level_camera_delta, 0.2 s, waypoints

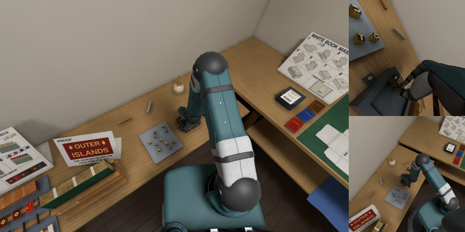R 74 863 538, 27 94 21, -58 -2 81, 5, tips 15 33 124, 15 60 126, 7 45 65. Base. Head -2 58. Camera 923, 0 85 53, 100 0 0

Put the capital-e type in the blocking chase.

R497505499500500500495t500508498i501493498m500500500
